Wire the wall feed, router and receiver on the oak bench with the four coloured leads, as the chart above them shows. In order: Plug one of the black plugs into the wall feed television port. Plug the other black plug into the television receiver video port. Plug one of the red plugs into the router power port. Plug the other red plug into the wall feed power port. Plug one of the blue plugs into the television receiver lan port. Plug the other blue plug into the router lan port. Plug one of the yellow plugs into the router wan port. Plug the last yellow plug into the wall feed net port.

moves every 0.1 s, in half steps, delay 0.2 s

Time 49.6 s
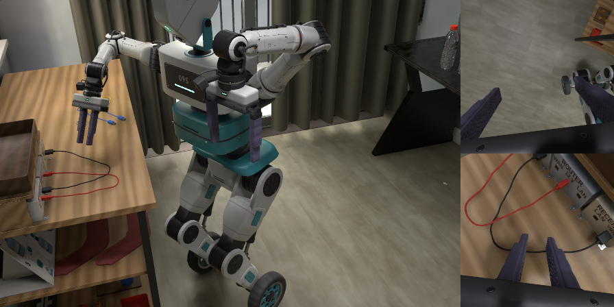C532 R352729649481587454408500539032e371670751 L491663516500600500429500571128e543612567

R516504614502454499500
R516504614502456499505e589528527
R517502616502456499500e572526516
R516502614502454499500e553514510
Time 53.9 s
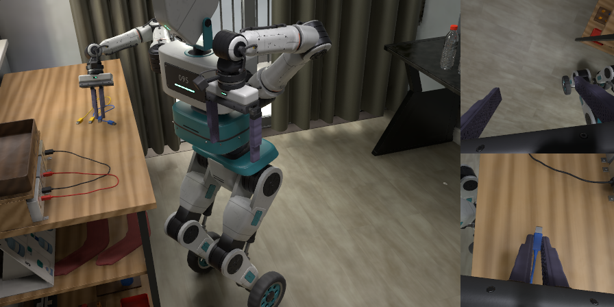C532 R353731698502587451400501497014e414665772 L491663516500600500429500571128e543612567

R469500417498560501500e440462482
R471502422498554501500e426476477
R474502423498550501500
R472500424498552501500
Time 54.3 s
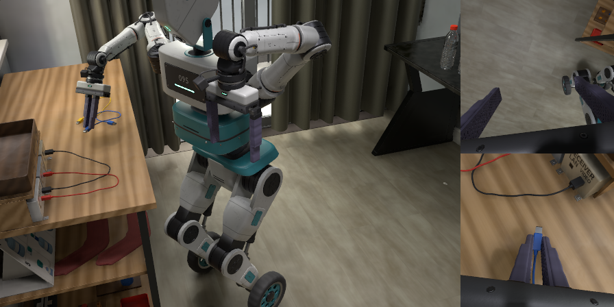C532 R345732677477588457412500547014e400657768 L491663516500600500429500571128e543613567

R470502423498554501500
R468502420499558503500
R462504414499562503500
R455510417499560503500
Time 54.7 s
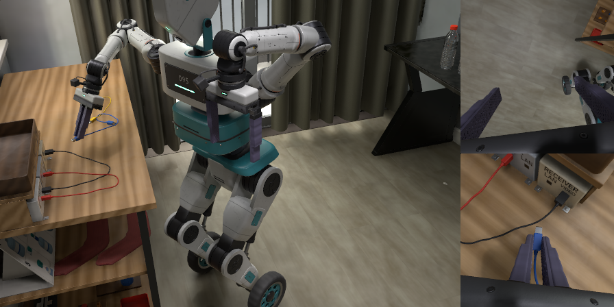C532 R340732662464587467432500574014e383661760 L491663516500600500429500571128e543612567

R453522434498550501500
R456530456498536501500e452530415
R463530477500520500500
R472522490500510500500
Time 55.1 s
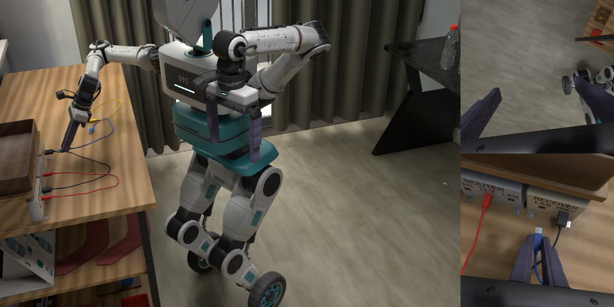C532 R331736646453587484467500594014e358674735 L491663516500600500429500571128e543612567

R487514498
hold
hold
hold
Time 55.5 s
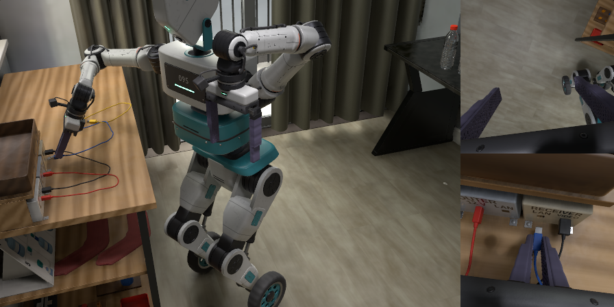C532 R326740644452587487474500597014e355677728 L491663516500600500429500571128e543612567

hold
R485500497
R471500493498500501500
R470500491
R477500495
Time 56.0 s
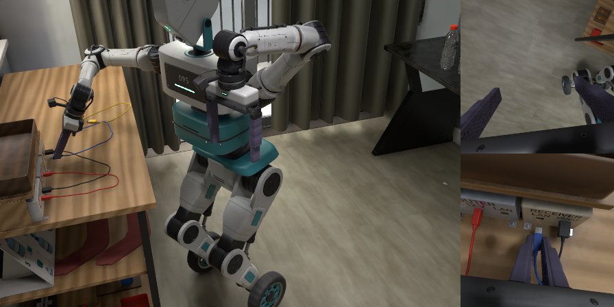C532 R324740644452587487474500596014e355677728 L491663516500600500429500571128e543612567

R479500495
R479500495
R477500495
R477500495
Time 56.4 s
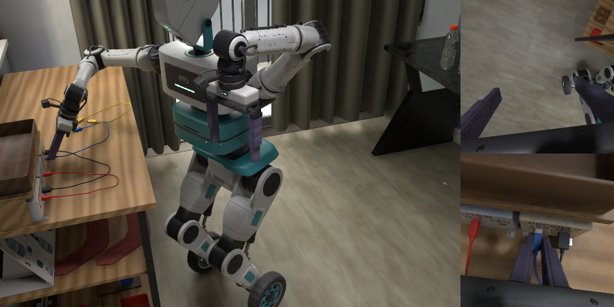C532 R319740643452587487474500596014e354677727 L491663516500600500429500571128e543612567

R477500495
R486500496
R493500499
R501500502
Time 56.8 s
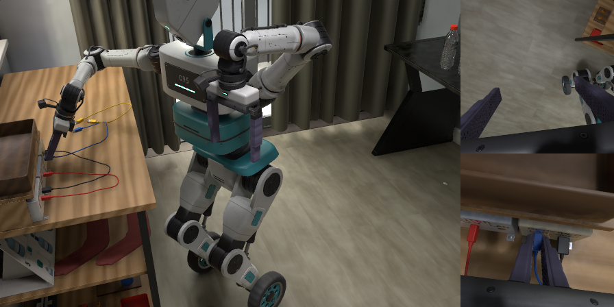C532 R317740642453587487473500596014e354677726 L491663516500600500429500571128e543612567

R503500501
R503500501
hold
hold
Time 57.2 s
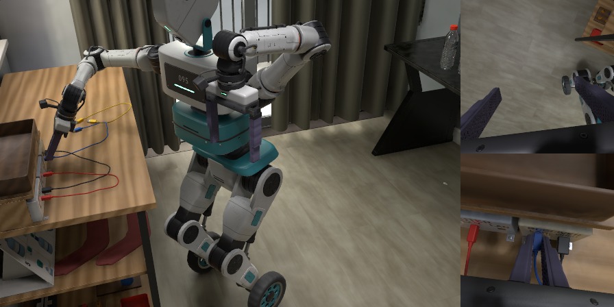C532 R317740642451586486474500596014e354677726 L491663516500600500429500571128e543612567

R503500501500500500515
hold
hold
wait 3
R508488502
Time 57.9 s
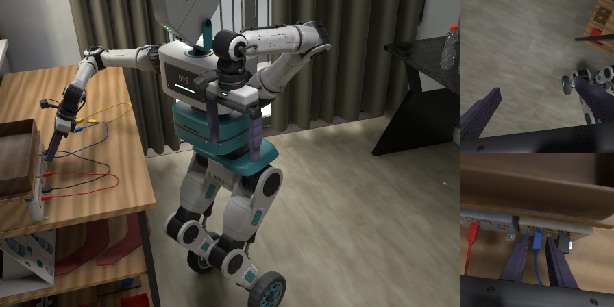C532 R318740642451586486474500596029e354677726 L491663516500600500429500571128e543612567

R522466506
R537450518502494499500
R544448535502480499500
R545464558500462500503
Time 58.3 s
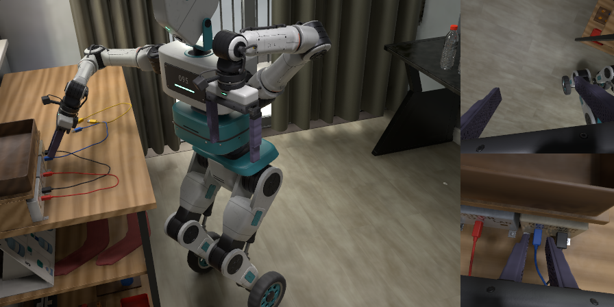C532 R321735643452586486473500596029e354676727 L491663516500600500429500571128e543612567

R539486577500444500500
R534500584502434499504
R530502581501436497500e622450602
R530502577499440498500e613464575
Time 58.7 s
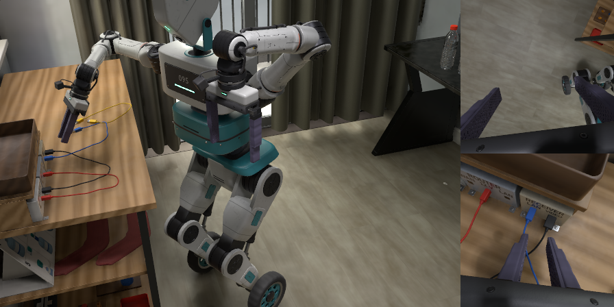C532 R331729659460587470438499579033e373665753 L491663516500600500429500571128e543612567

R527502574500442500500
R526500573500442500503
R527504574502442499500e567496527
R527502574500440500500e552518520
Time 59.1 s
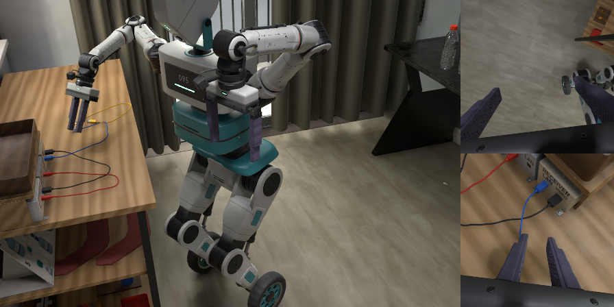C532 R336729674475587457413500550036e391659765 L491663516500600500429500571128e543612567

R529502578500436500500e537524514
R533502582502432499500e520520507
R536504587502430499503e505514502
R534504588502428499500e496514500
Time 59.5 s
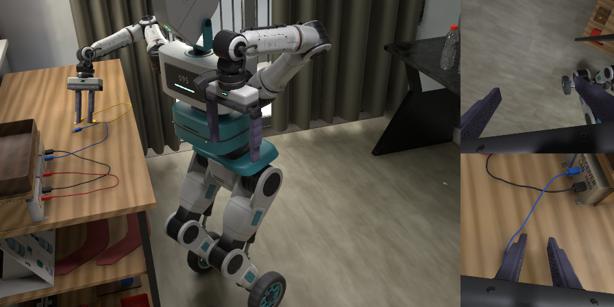C532 R342729691496586450400499506036e404661769 L491663516500600500429500571128e543612567

R534506588502428499500
R534508588502430499500
R532520585504434498500
R529536575504442498500
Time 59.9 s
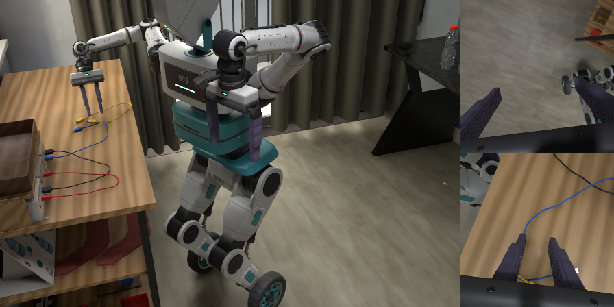C532 R349730710521586454410499456039e404664770 L491663516500600500429500571128e543612567

R523544560503456501503
R515542540503472501500
R507530521504486500500
R502514508
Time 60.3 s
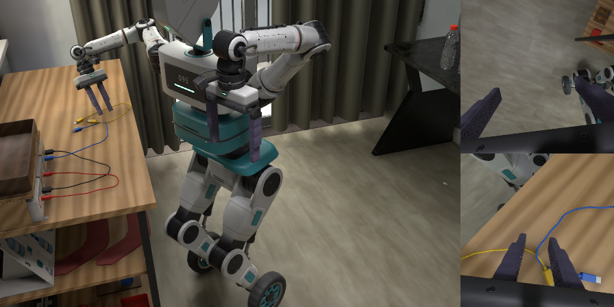C532 R355738725537586465433499426039e401664769 L491663516500600500429500571128e543612567

hold
R500500500500500500500
hold
hold
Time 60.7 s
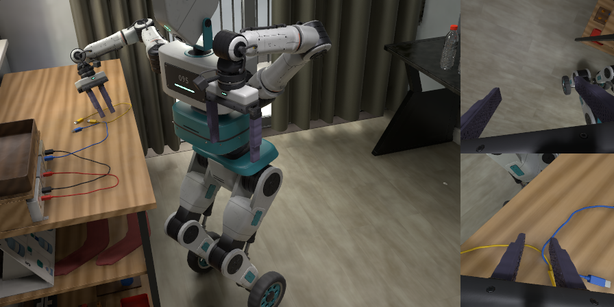C532 R356740726538587468436500423042e400664769 L491663516500600500429500571128e543612567

hold
R496470497500508500500e508502502
R490444494500518500500e516498505
R478452489500540500500e524500507
R466478484500562500500
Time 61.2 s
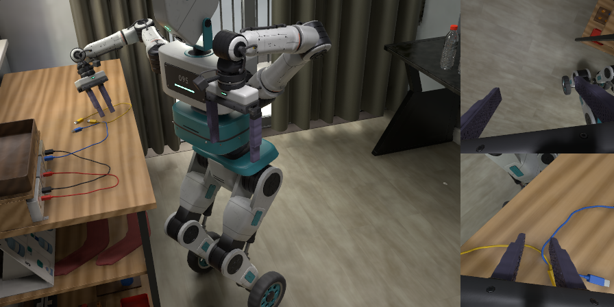C532 R355738726537587467434500425042e401664769 L491663516500600500429500571128e543613567

R461494483500572500500
R460496481500574500500
R460496481498574501500
R461498483498574501500e542498507
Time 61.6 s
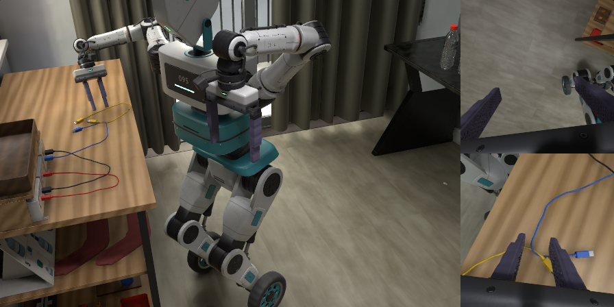C532 R349731723521587455410500457042e407664770 L491663516500600500429500571128e543612567

R461498483500574500500e541492505
R460498481500572500500e536484503
R460500481498572501500
R461504483498572501500
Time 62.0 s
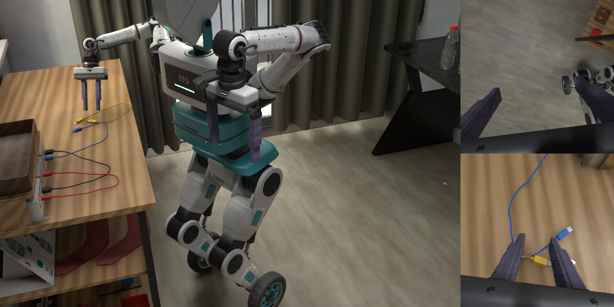C532 R339731718491587452402500519042e417661772 L491663516500600500429500571128e543612567

R461522483500568500500
R463536482500560500500e472464490
R471542484498540501500
R482538492498520501500
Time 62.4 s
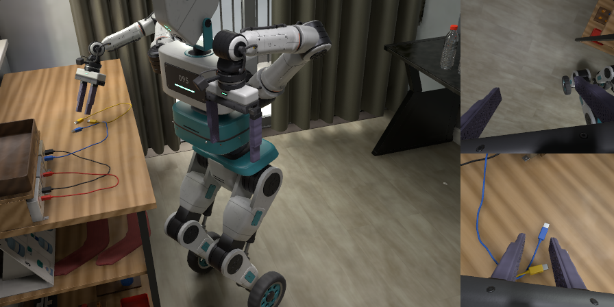C532 R330734714468587462424500565042e416652770 L491663516500600500429500571128e543612567

R491522496500508500500
R499508498
hold
hold
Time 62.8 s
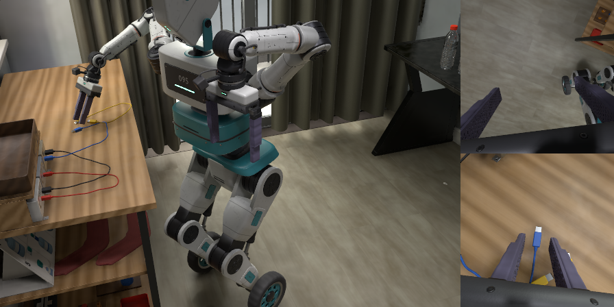C532 R327740712463587467434500575042e411652770 L491663516500600500429500571128e543613567

hold
hold
R492518498500500500488
R487536493500502500487
R490540494
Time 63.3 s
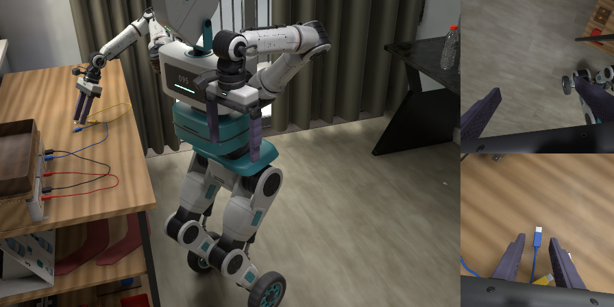C532 R327740712463587467434500575042e411651770 L491663516500600500429500571128e543613567

R495530498501500502500
R500516500
hold
hold
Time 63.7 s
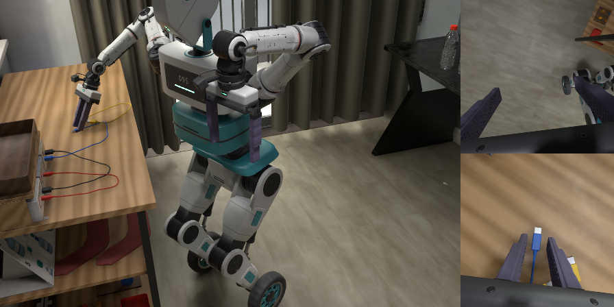C532 R325748711462587467434500576029e406653769 L491663516500600500429500571128e543613567

R500500500500500500471
hold
hold
hold
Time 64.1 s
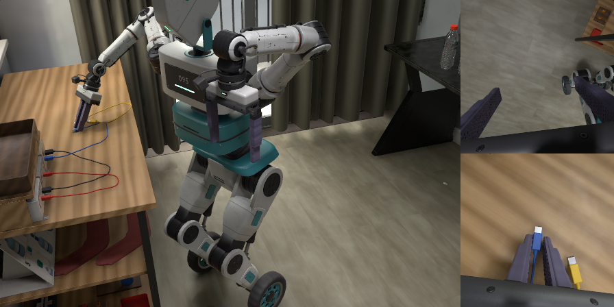C532 R325748711462587467434500575015e406653769 L491663516500600500429500571128e543613567

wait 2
R501472493
R502444483
R506430465500502500500e514490501
R509432445499506498500e502490499
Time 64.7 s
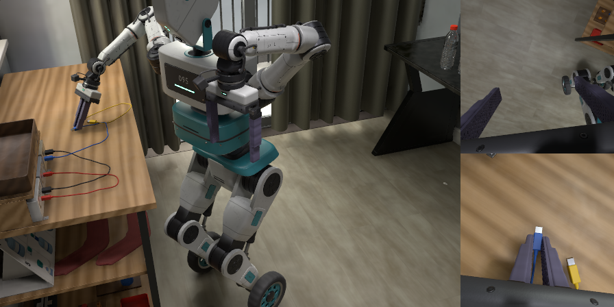C532 R325744710462586467434499575014e406652769 L491663516500600500429500571128e543613567

R511450424500510500500e479492495
R515474406500512500500e450504488
R515490398498514501500e431518483
R516498396497514499500
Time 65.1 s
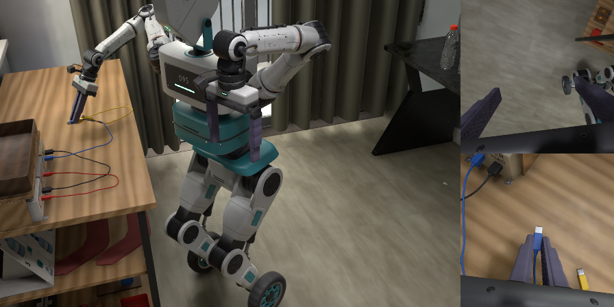C532 R328732697460587470439499579014e406650768 L491663516500600500429500571128e543612567

R517500393497514499500
R517502393500514500500
R516502396500516500500
R516502396498516501500
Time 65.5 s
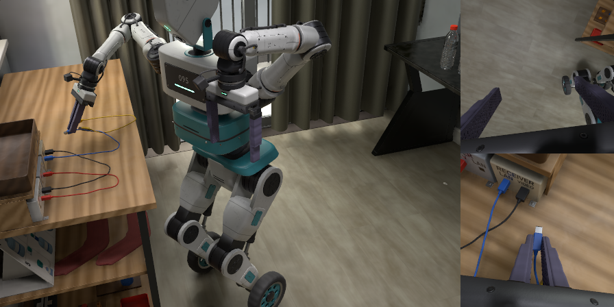C532 R331731674458587474447500585014e388656762 L491663516500600500429500571128e543612567

R516502396498514501500
R516502396500514500500
R513504398500516500500
R506510401500516500500e442548372
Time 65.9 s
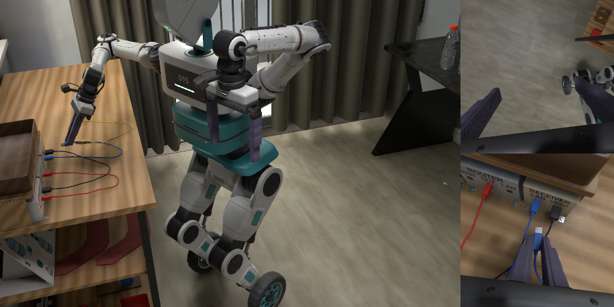C532 R335732651455586478457500590014e364670744 L491663516500600500429500571128e543612567

R491522421500516500500
R476530443498514501500
R471532468498512501500
R472526486498508501500
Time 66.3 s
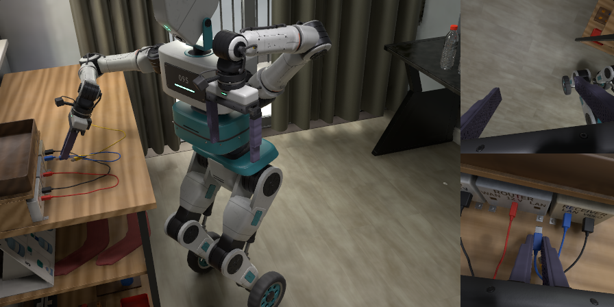C532 R334735632453587485469500595014e352681718 L491663516500600500429500571128e543612567

R482514496
R495504498500500500500
hold
hold
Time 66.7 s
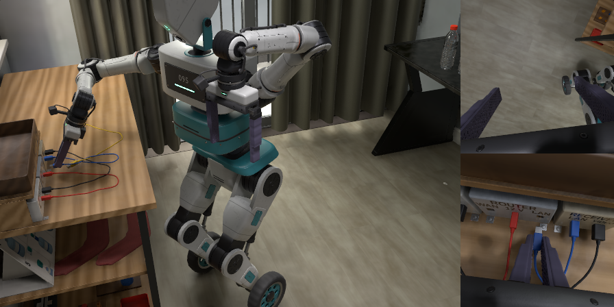C532 R330740629451586486474500596014e351685712 L491663516500600500429500571128e543612567

hold
R486502496
R471502493
R471502493
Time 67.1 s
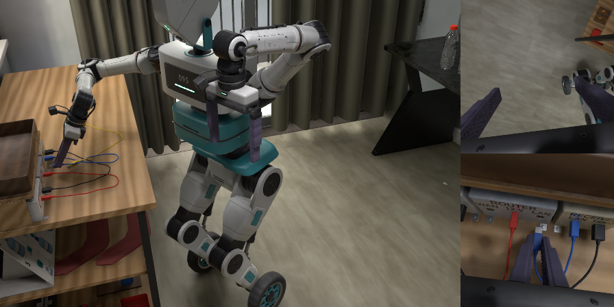C532 R329740629452586487473500596014e351685712 L491663516500600500429500571128e543612567

R478500494
R481500494
R479500495
R477500495
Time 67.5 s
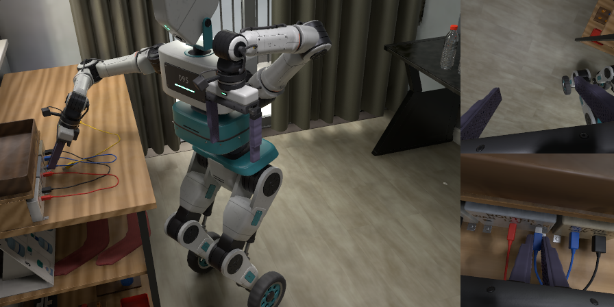C532 R324740627452587487473500596014e351685711 L491663516500600500429500571128e543612567

R475500495
R477500495
R485500497499502503500
R493500499
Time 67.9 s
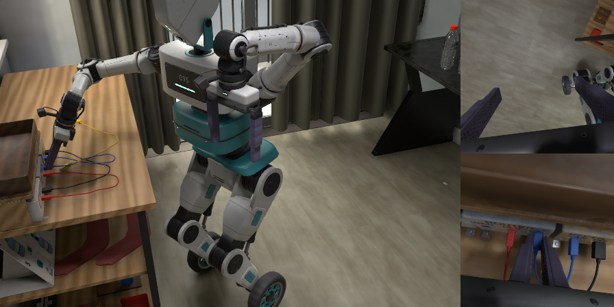C532 R322740627453587487473500596014e350685710 L491663516500600500429500571128e543612567

R501500502
R504500503
hold
hold
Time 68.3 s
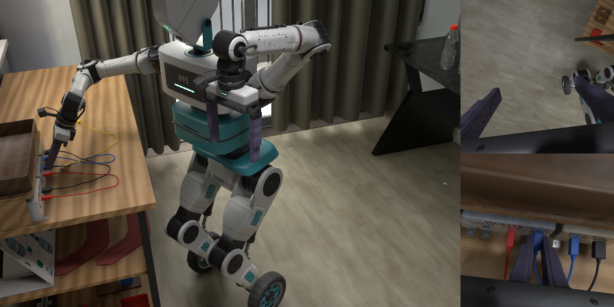C532 R322740626452587487474500597014e350685710 L491663516500600500429500571128e543612567

R500500500500500500500
hold
hold
hold
R501500502500500500515
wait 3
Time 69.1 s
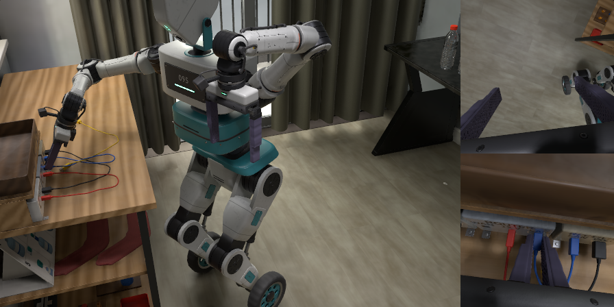C532 R322740627452587487474500596014e350685711 L491663516500600500429500571128e543612567

hold
hold
R507492501
R524474507499500498500
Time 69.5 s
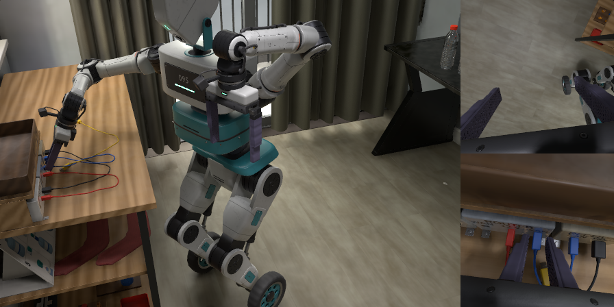C532 R322740627452587487474500596029e351685711 L491663516500600500429500571128e543612567

R534466516498494492500
R529478523494484481503
R520494528489476472504
R516502530489474467500
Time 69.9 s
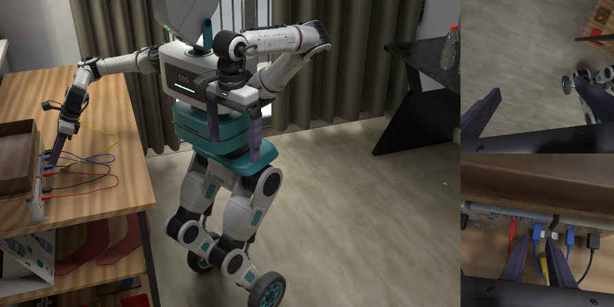C532 R327735629456588484470503595029e351683713 L491663516500600500429500571128e543612567

R513502527490474469505
R511502524492476473500
R505502518495482478500
R502500508
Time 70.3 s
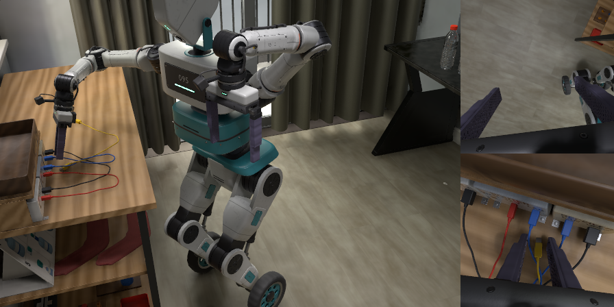C532 R330735635481594471455518588034e355678728 L491663516500600500429500571128e543612567

R501500502499498498500
hold
R498500501500500500500
hold
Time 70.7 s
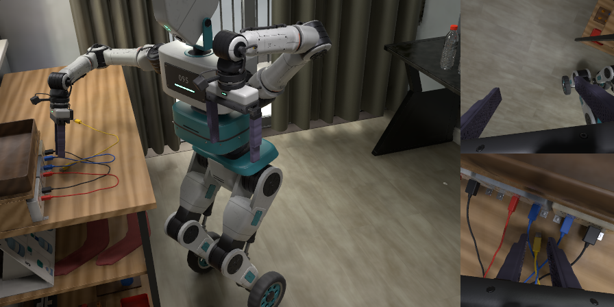C532 R331735637490594468451523584034e356677731 L491663516500600500429500571128e543612567

R500500500
R500506500503500501488
R495516498507500501500
R492526498510500501500
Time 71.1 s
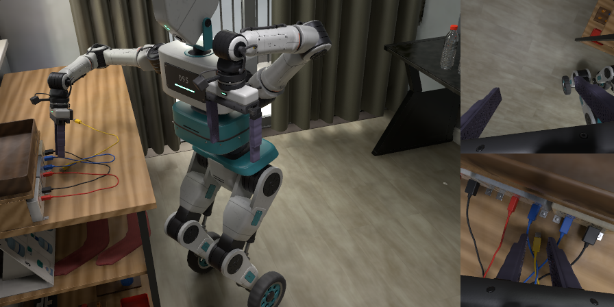C532 R331735637490594468451523584034e356677731 L491663516500600500429500571128e543612567

R494530494511498503500
R498530496507498505500
R501526497504500503500
R502520499
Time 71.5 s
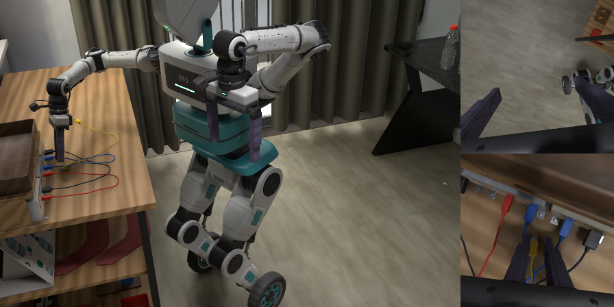C532 R330741636489596475450516585022e355679727 L491663516500600500429500571128e543612567

R502512499
R504506498
R504502495
R506504494
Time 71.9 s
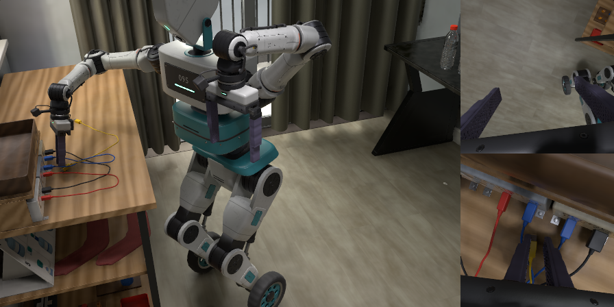C532 R330745636488596476450515586022e354681726 L491663516500600500429500571128e543612567

R508508498
R510512501
R512510505
R513504507
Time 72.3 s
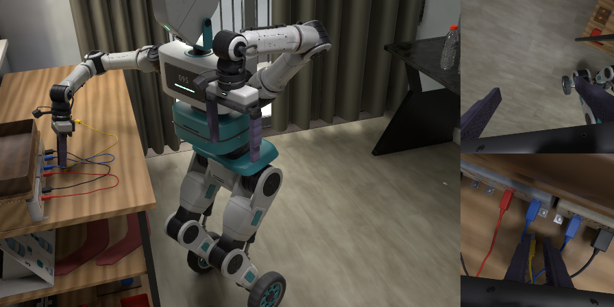C532 R331746635488596476450515586022e354681725 L491663516500600500429500571128e543612567

R512502505
R506500503
R504500503
hold
